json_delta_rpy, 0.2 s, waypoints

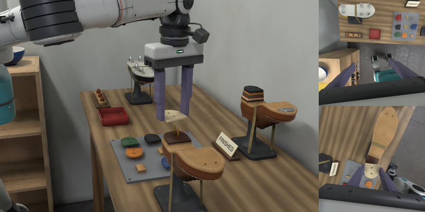R 447 -418 214, 1 1 -100, -100 -2 -1, 56. L 336 161 430, 0 0 -100, 0 -100 0, 128. Camera 29 -1131 531, 44 83 -34, 88 -47 2

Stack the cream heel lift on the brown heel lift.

{"right": {"position": {"x": 2.0, "y": -21.7, "z": -12.0}, "rotation": {"roll": -0.5, "pitch": 0.1, "yaw": -11.9}, "grip": 0.37}, "left": {"position": {"x": 0.3, "y": -0.8, "z": -0.1}}}
